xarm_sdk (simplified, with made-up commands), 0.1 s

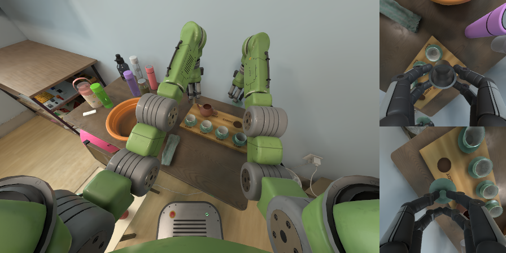R 642 -253 922, -1 1 -100, -62 79 1, 10, tips 18 -12 146, 18 14 146, -18 6 144, -18 -6 144. L 638 -16 954, 0 0 -100, 97 24 0, 39, tips 18 27 146, 18 -28 147, -18 -28 146, -18 27 146. Base. Head 0 53. Camera 113 -5 1382, 59 0 -81, 0 -100 0
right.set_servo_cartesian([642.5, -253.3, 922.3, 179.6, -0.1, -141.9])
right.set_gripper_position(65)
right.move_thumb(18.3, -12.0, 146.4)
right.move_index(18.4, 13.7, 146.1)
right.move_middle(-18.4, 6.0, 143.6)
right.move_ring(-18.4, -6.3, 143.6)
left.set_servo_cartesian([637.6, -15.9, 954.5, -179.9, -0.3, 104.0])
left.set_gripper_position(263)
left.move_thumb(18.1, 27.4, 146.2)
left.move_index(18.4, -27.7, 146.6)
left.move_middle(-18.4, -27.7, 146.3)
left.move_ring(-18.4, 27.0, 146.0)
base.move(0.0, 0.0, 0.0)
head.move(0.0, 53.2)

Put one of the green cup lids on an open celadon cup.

right.set_servo_cartesian([641.5, -251.7, 923.8, 179.8, -0.1, -141.9])
right.set_gripper_position(0)
right.move_thumb(18.3, -3.3, 143.0)
right.move_index(18.4, 0.9, 141.0)
right.move_middle(-18.4, 1.4, 141.4)
right.move_ring(-18.4, -1.2, 141.5)
left.set_servo_cartesian([636.6, -14.4, 955.5, -180.0, -0.1, 104.0])
left.set_gripper_position(163)
left.move_thumb(18.5, 19.3, 144.0)
left.move_index(19.4, -15.6, 143.6)
left.move_middle(-17.4, -15.6, 143.3)
left.move_ring(-17.4, 14.2, 142.3)
base.move(22.1, -25.2, -3.2)
